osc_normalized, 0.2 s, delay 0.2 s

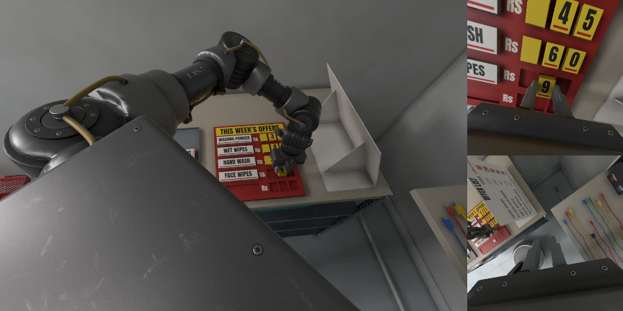R 624 -274 470, 23 19 -96, 47 -88 -6, 20. L 490 167 43, 0 0 -100, 76 -65 0, 29. Base. Head 44 58. Camera 100 48 720, 38 37 -85, 70 -72 0

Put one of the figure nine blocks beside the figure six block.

[0.000, 0.000, 0.000, 0.000, 0.000, 0.000, 0.63, 0.002, -0.002, -0.025, 0.000, 0.000, 0.000, 0.62, 0.000, 0.000, 0.000, 0.000, 0.000]
